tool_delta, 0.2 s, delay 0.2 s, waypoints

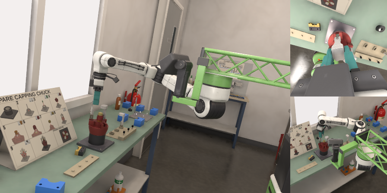R -204 326 1252, 0 100 -1, -19 0 98, 30. Base. Camera 564, 3 20 98, 99 -17 0

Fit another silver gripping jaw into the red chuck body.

R500500503500500500470 B500500500
